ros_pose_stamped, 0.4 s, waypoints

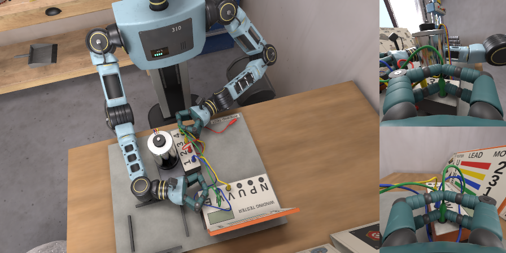R 663 -30 100, 36 93 2, 93 -36 10, 0, tips 19 -5 109, 19 7 109, -19 10 106, -19 -11 107. L 421 -68 102, 35 -94 1, -93 -35 -12, 0, tips 19 5 109, 19 -7 109, -19 -12 107, -19 10 107. Base. Camera 818 -99 848, -47 9 -88, 31 95 -7
right_pose: {position: {x: 0.6626, y: -0.0305, z: 0.1001}, orientation: {x: -0.558, y: -0.425, z: -0.607, w: 0.373}}
right_gripper: {position: 0.0000}
right_thumb: {thumb_x: 0.0186, thumb_y: -0.0047, thumb_z: 0.1091}
right_index: {index_x: 0.0186, index_y: 0.0066, index_z: 0.1090}
right_middle: {middle_x: -0.0186, middle_y: 0.0100, middle_z: 0.1061}
right_ring: {ring_x: -0.0186, ring_y: -0.0110, ring_z: 0.1071}
left_pose: {position: {x: 0.4208, y: -0.0682, z: 0.1015}, orientation: {x: 0.553, y: -0.433, z: 0.608, w: 0.370}}
left_gripper: {position: 0.0000}
left_thumb: {thumb_x: 0.0186, thumb_y: 0.0047, thumb_z: 0.1090}
left_index: {index_x: 0.0186, index_y: -0.0069, index_z: 0.1090}
left_middle: {middle_x: -0.0186, middle_y: -0.0116, middle_z: 0.1071}
left_ring: {ring_x: -0.0186, ring_y: 0.0102, ring_z: 0.1069}
base: {forward: 0.0000, left: 0.0000, turn_left: 0.000}

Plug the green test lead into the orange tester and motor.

right_pose: {position: {x: 0.6636, y: -0.0295, z: 0.0905}, orientation: {x: -0.560, y: -0.422, z: -0.606, w: 0.376}}
right_thumb: {thumb_x: 0.0186, thumb_y: 0.0076, thumb_z: 0.0975}
right_index: {index_x: 0.0186, index_y: -0.0111, index_z: 0.0916}
right_middle: {middle_x: -0.0186, middle_y: -0.0047, middle_z: 0.0942}
right_ring: {ring_x: -0.0186, ring_y: 0.0044, ring_z: 0.0934}
left_pose: {position: {x: 0.4209, y: -0.0704, z: 0.0921}, orientation: {x: 0.557, y: -0.432, z: 0.603, w: 0.374}}
left_thumb: {thumb_x: 0.0186, thumb_y: -0.0075, thumb_z: 0.0980}
left_index: {index_x: 0.0186, index_y: 0.0113, index_z: 0.0919}
left_middle: {middle_x: -0.0186, middle_y: 0.0047, middle_z: 0.0940}
left_ring: {ring_x: -0.0186, ring_y: -0.0052, ring_z: 0.0939}
